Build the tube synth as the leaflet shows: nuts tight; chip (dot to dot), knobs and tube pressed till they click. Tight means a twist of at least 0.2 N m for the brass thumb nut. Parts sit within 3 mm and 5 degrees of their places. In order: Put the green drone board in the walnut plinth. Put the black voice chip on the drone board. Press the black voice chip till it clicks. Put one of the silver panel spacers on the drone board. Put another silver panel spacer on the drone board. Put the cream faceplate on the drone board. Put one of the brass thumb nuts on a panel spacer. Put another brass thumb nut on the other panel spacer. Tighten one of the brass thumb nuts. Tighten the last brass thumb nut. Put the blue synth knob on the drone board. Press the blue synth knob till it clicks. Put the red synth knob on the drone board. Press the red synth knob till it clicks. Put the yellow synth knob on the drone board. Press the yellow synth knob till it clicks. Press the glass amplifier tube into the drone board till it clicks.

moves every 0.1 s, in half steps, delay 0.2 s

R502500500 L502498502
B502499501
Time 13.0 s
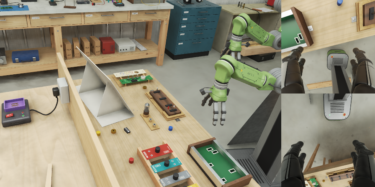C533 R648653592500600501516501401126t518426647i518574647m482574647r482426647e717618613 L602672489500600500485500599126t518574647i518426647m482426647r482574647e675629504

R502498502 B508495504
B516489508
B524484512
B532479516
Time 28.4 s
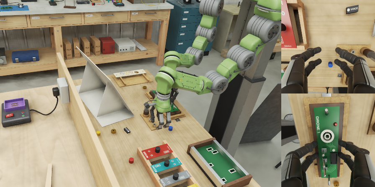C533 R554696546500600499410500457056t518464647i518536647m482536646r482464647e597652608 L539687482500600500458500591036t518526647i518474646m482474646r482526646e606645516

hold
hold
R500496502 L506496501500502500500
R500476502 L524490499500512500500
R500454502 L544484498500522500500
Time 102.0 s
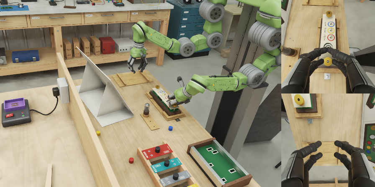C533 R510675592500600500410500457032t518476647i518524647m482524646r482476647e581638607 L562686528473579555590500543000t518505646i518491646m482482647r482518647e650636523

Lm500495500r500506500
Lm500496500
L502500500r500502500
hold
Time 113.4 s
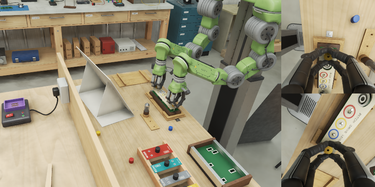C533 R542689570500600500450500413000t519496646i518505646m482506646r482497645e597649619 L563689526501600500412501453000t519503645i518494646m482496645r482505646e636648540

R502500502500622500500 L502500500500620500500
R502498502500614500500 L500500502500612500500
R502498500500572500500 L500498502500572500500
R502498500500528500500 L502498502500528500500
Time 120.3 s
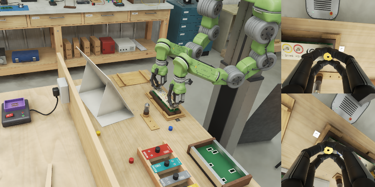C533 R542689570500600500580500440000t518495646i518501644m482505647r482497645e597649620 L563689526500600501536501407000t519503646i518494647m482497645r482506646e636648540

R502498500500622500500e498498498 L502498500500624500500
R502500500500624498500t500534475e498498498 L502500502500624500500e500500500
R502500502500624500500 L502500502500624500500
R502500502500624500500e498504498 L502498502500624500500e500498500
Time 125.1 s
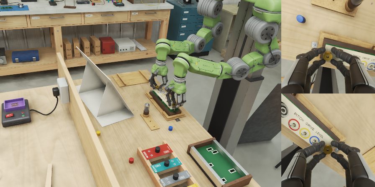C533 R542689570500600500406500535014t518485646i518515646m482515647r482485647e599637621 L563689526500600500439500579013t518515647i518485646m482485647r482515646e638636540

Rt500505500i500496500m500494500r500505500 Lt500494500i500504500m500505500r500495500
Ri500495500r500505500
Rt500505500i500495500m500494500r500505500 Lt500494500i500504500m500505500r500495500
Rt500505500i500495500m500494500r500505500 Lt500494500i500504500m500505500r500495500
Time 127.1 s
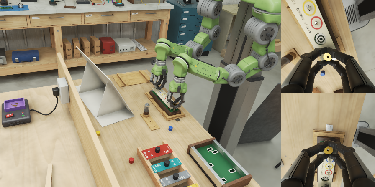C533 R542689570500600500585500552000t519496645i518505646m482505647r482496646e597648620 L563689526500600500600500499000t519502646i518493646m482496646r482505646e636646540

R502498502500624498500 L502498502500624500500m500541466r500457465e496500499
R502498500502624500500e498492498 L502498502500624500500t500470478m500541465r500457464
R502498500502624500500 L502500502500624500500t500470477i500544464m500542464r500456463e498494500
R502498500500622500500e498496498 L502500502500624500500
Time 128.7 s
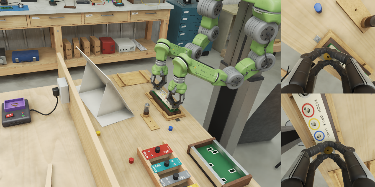C533 R542690570500600500400500499000t518496646i518505645m482505647r482496646e596651619 L563689526501600500414500552000t519499644i518493647m482499644r482506647e635650540

R502498500500504500500t500529479i500460468m500457465r500541467 Lt500475481i500543466m500537470r500457465
Rt500524485i500466477m500464474r500534476 L500500502t500480487i500537475m500530479r500463474
Rt500523486i500467478m500465476r500533478 Lt499481488i500536476m500529480r500464475
hold
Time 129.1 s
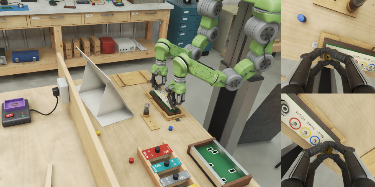C533 R542689570500600500405500531000t518496645i518505646m482505647r482496646e596653619 L563689526500600500437500577000t519500644i518492647m482499644r482507647e634652539

R502500500500492500500t500523486i500468478m500465476r500533478 L502498500500490500500t499481488i500535476m500528480r500464475
R502498500500452500500t500515491i500476486m500474484r500524485 L502498500500450500500t500488493i500527484m500520488r500473483
R502496500500406500500t500501498i500495496m500494495r500505496 L502496502500406500500t500503499i500509494m500501498r500491494
R502494500500382502500t500491500i500508500m500508499r500491500 L502494502500384500500t500514502i500494499m500487502r500507499
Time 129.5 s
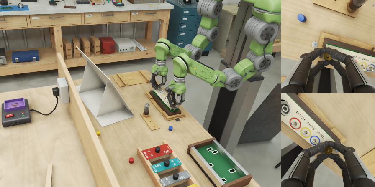C533 R542689570500600500404500529000t519496646i518505646m482505647r482496646e596652619 L563689526500600500435500576000t519500644i518491647m482499644r482508648e634651539

R502494502500378502500t500490501i500510501m500510500r500490501 L502494502498378500500t500514503i500491501m500486503r500508500e504486501
R502496502500376500500r500492501 L500494502498376500500t499512503i500488503
R502498502500378500500r500495501 L500498500500378500500t500505501i500491502r500505501
R500500502500378500500 L502500502500378500500i500497500
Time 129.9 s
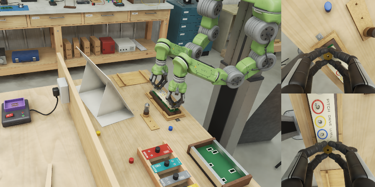C533 R542689569500600500406500465001t519491645i518508645m482508645r482492645e597649619 L563689526500600501402500521000t519508645i518494644m482493645r482508646e635648540

R500498502500378500500 L502498502500376500500
R502498500500378500500 L502498502500378500500i500501500
R502498502500376500500 L502500500500378500500i500501500
R502498502498376500500 L502500500498378500500
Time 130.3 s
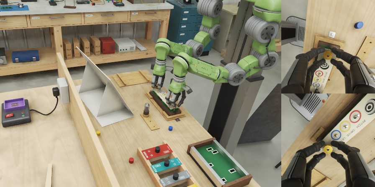C533 R542689570500600501478501402014t519485647i518515647m482515646r482485647e597645620 L563688526500600500430500429015t519515647i518484647m482485647r482515647e636643540

R502500502498378500500 L500498500498378500500
R502500500500378500500 L500498502500378500500
R500498502500378502500e500490498 L502498502500378502500e502492500
R500498500500378500500e500500500 L502498500500378502500e502502500
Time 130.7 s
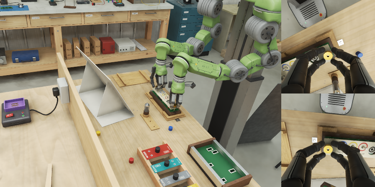C533 R542689569500600500562500422014t519485647i518515647m482515646r482485647e598641621 L563688526500600500511500401015t519515647i518485647m482485647r482515647e637638540

R502500502500378500500e498504498 L502500502500376500500e500504500
R502498500500376500500e500502500 L502498502500376500500e498500500
R502498502500376500500e500502500 L502498500500378500500e500498500
R502498502498378500500 L502498500500378500500e498502500
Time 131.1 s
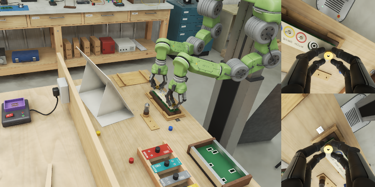C533 R542689570500600500600500498014t519485647i518515647m482515646r482485647e598640621 L563688526500600500584500445015t519515647i518485647m482485647r482515647e638637540

R502500502498378500500 L502500502500376500500
R502500502500378502500 L502498502500376500500e500502500
R502498500500376502500e500490500 L502500502500376500500e500508500
R502498500500376500500 L500500500500378502500
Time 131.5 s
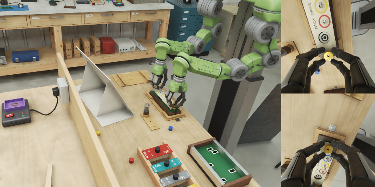C533 R542689570501600500565500576014t519485647i518515647m482515646r482485647e598638621 L563688526500600500595500530015t519515647i518485647m482485647r482515647e638637540

R500500500498378500500e500498500 L500500500500378500500e500496500
R500502502498378500500e500502500 L502500500500378500500e500500500
R502502502500378500500e500502500 L502502502500378500500e500502500
R502500502500378500500 L502500502500378500500e500502500
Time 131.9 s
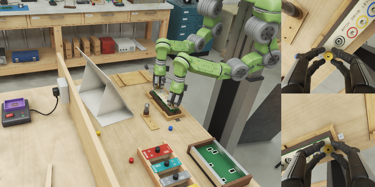C533 R542689569500600500481500598014t519485647i518515647m482515646r482485647e599636621 L563688526500600500536500593015t519515647i518485647m482485647r482515647e638637540

R502502502500384500500e500500500 L502502502500384500500
R500500502500426500500 L502500502498426500500
R502500500500472500500 L502500502498472500500
hold
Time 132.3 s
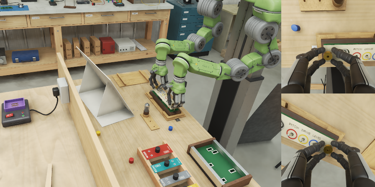C533 R542689570500600500413500549014t519485647i518515647m482515646r482485647e599636621 L563689526500600500453500588015t519515647i518485647m482485647r482515647e638637540

L500500500500500500500
hold
hold
Rt500503500i500497500m500497500r500503500 L502498502t500497500i500503500m500503500r500496500
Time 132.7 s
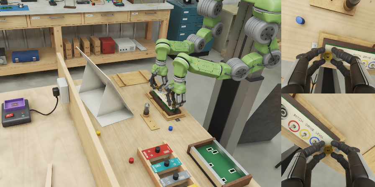C533 R542689569500600501407500538014t519485647i518515647m482515646r482485647e599636621 L563689526500600500442500581015t519515647i518485647m482485647r482515647e638637540

Rt500505500i500495500m500495500r500505500 Lt500495500i500505500m500505500r500494500
Rt500505500i500495500r500505500 Lt500495500i500505500m500505500
Rt500505500i500495500m500495500r500506500 Lt500495500i500505500m500506500r500494500
Rt500505500i500495500m500495500r500506500 Lt500495500i500505500m500506500r500494500
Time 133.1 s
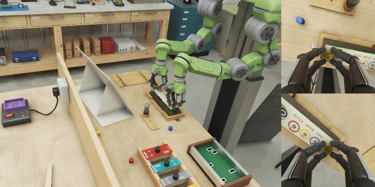C533 R542689569500600501408500538008t519488647i518512647m482512647r482488647e599636621 L563689526500600500442500581008t519512647i518488647m482488647r482511647e638637540

Rt500505500i500495500m500495500r500506500 Lt500495500i500505500m500506500
R500498502498508500500t500501499i500498499m500499499r500502499 L502498500500508500500t500497500i500503500m500502499r500498499
R500498502500548500500t500510495i500486493m500486493r500514493 L502500500500550500500t500493496i500512494m500513493r500487493
R502498502500594500500t499521488i500471482m500471482r500530481e498504498 L502500502500594500500t500482489i500527483m500529482r500471482e496520499
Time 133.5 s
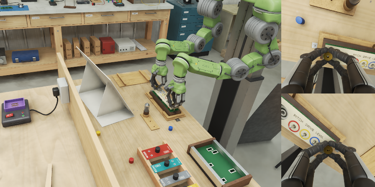C533 R542689569500600500408500539000t519493647i518508647m482507647r482493647e599636621 L563689526500600500442500582000t519507647i518492647m482492648r482507648e638637540

R502498500500618500500t499531480i500459468m500458468r500542467 L500500502500618500500t500476485i500534477m500535477r500465476
R502500500500622500500t500532477i500457464m500459466r500541465 L500498500500622500500i500534477m500535477r500464476
R500500500500624500500 L502498500500624500500t500469478i500543465m500543464r500455463
R502500500500624500500 L502498500500624500500
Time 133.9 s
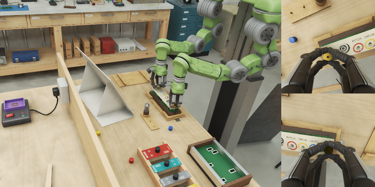C533 R542689570500600500451500587000t519496646i518505645m482504645r482497645e599638621 L563689526500600500505500600000t519504645i518494646m482496646r482505646e638640540

R502498500500624500500i500458465 L500498502500624500500
R502498502502624500500 L500498502500624500500
R500500502502624500500 L500498502500624500500
R500500500500622500500m500458466 L502498500500622500500
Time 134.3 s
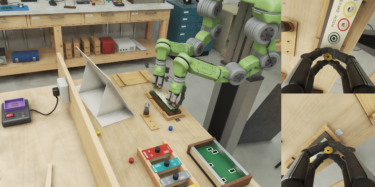C533 R542689569500600500527500596000t519496645i518505645m482505645r482497645e598643621 L563689526500600500574500567000t519503645i518494646m482496645r482505646e637643540

R502500500500622500500 L502498502500622500500
R502500502500624500500 L500498502500624498500
R502500502500624500500 L500498502500624498500
R502498500500624500500e495508497 L500498502500624500500e496502499
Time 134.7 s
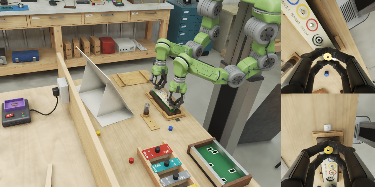C533 R542689570500600500596500529000t519496645i518505645m482505645r482496645e597647620 L563689526500600500597500474000t519503645i518494646m482496645r482505646e636647540

R502498500500624498500e497498496 L502498500500624500500
R502500502500624498500e498496498 L504500499500624500500e500496500
R502500502500624500500 L502500500500622500500
R502498500502624500500e498502498 L502500500500624500500e500498500
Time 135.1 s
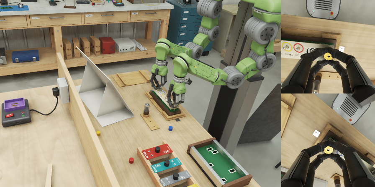C533 R542689569500600500583500444000t519496645i518505645m482505645r482496645e597649619 L563689526500600500540500408000t519503645i518494646m482496645r482505646e635648540

R500500500500624500500e498496498 L502500500500624500500
R500500502500622500500e500496500 L502500500500624500500e500500500
R500500502500622500500e500500500 L500500500498624500500e500496500
R500498500500624500500t499530478e498502498 L500498502500624500500e502494500
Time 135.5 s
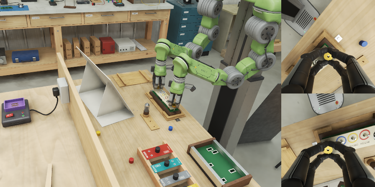C533 R542690569500600500508500400000t519496645i518505645m482505645r482496645e597649619 L563689526500600500454500411000t519503645i518494646m482496645r482505646e635649540

R502498500500624500500e500500500 L502498502500624500500
R502498502500624500500e500502500 L502498502500624500500e500504500
R502498502500624500500 L500498502500622500500t498472480
R500498502500624500500 L502500502500624500500
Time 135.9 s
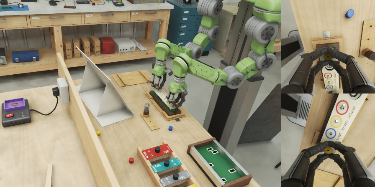C533 R542690569500600501428500431000t519496645i518505645m482505645r482496645e597649619 L563689526500600500402500480000t520502644i518495645m482498645r482504646e635649540

R500498500500624500500 L502500500500624502500i500543464r500456462
R502498500500616500500e497510496 L500500500500616502500
R502498500500574500500 L500500502500574500500
Lm500541465
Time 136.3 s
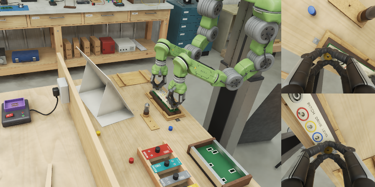C533 R542689570500600501401500513000t519496645i518505645m482505645r482496645e596653618 L563689526500600500423500564000t519502644i518494646m482497645r482505647e635651540

Rt500528481i500460469m500460469r500539469 L502498500500504500500
R502498502500500502500t500523486i500466477m500466477r500533477 Lt499476484i500539471m500536473r500460469
Rt500525484i500464474m500464474r500535474 Lt499480488i500534477m500530480r500466476
R502500500t500524484i500465475m500465475r500535475
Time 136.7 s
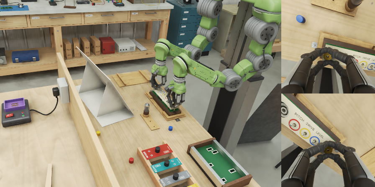C533 R542689570500600500406500534000t519496645i518505645m482505645r482496645e596653618 L563689526500600500439500579000t519502644i518493646m482499644r482504646e634653539

Rt499522486i500467478m500467478r500532478
Lr500464475
R502498500500492500500t499523486i500466477m500466477r500533477 L500500500500492500500m500529480r500464475
R502496500500454500500t500516490i500475484m500475484r500525484 L502498500500452500500t499487492i500525485m500519488r500474484
R502496500500410500500t500501498i500494496m500494496r500505496 L502496500500408500500t499501498i500507495m500501498r500493494
